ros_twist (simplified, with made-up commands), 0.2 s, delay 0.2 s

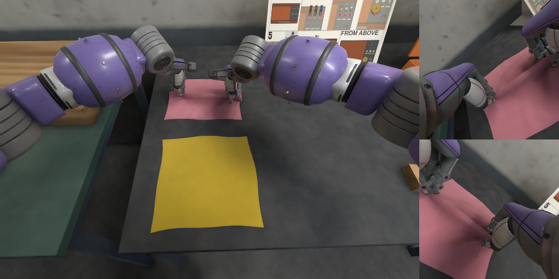R 663 -66 15, 1 0 -100, 100 7 1, 4, tips 15 28 125, 21 48 124, 4 46 125, -13 47 122. L 664 93 34, 2 0 -100, -99 11 -1, 0, tips 16 -35 124, 22 -48 125, 4 -47 123, -12 -47 122. Base. Head 0 54. Camera 170 0 445, 59 0 -81, 0 -100 0

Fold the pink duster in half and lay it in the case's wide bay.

right_twist: {linear: {x: 0.002, y: 0.002, z: -0.006}, angular: {x: 0.00, y: 0.00, z: 0.00}}
right_gripper: {position: 0.000}
right_thumb: {thumb_x: 0.000, thumb_y: 0.000, thumb_z: 0.000}
right_index: {index_x: 0.000, index_y: 0.000, index_z: 0.000}
right_middle: {middle_x: 0.000, middle_y: 0.000, middle_z: 0.000}
right_ring: {ring_x: 0.000, ring_y: 0.000, ring_z: 0.000}
left_twist: {linear: {x: 0.000, y: 0.000, z: 0.000}, angular: {x: 0.00, y: 0.00, z: 0.00}}
left_gripper: {position: 0.000}
left_thumb: {thumb_x: 0.000, thumb_y: 0.000, thumb_z: 0.000}
left_index: {index_x: 0.000, index_y: 0.000, index_z: 0.000}
left_middle: {middle_x: 0.000, middle_y: 0.000, middle_z: 0.000}
left_ring: {ring_x: 0.000, ring_y: 0.000, ring_z: 0.000}
cmd_vel: {linear: {x: 0.000, y: 0.000}, angular: {z: 0.00}}
head: {pan: 0.00, tilt: 0.00}
